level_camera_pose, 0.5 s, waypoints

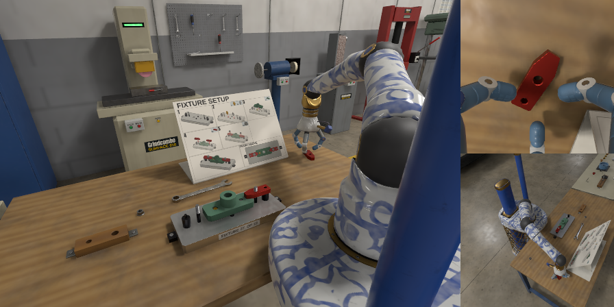R 305 423 944, -1 100 -1, -100 -1 -8, 50, tips 0 -33 134, 28 17 134, -29 17 134. Base. Camera 449, -2 41 91, 100 4 0
R576606486499600499400499492050t500500500i500500500m500500500 B500500500

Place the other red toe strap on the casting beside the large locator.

R577611485499600499400499491050m501500500
